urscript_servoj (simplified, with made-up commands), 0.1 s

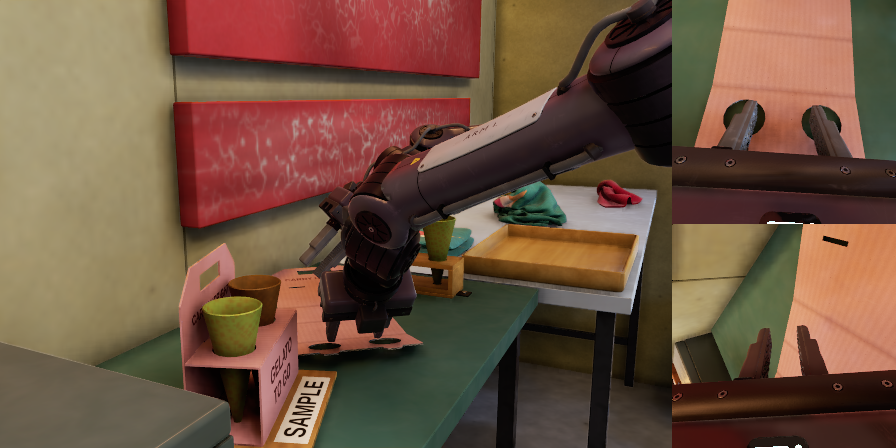R joints 28 21 -31 69 -35 -24 -68, 657 -100 75, 58 44 -69, -45 -52 -72, 26. L joints 43 36 -72 75 -33 -2 -137, 552 56 30, 31 -61 -73, -89 -45 0, 53. Torso joints 780. Base. Camera 354 839 334, 27 -94 -19, -96 -27 -1
right: servoj([0.4818, 0.3726, -0.5397, 1.2016, -0.6113, -0.4267, -1.1786])
right: rq_move(196)
left: servoj([0.7432, 0.6222, -1.2537, 1.3091, -0.5742, -0.0409, -2.3963])
left: rq_move(131)
set_torso([0.780])
set_base([0.000, 0.000, 0.0000])

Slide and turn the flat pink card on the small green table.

left: servoj([0.7315, 0.6006, -1.2643, 1.2638, -0.5472, -0.0179, -2.4205])
set_base([0.000, 0.000, -0.0001])
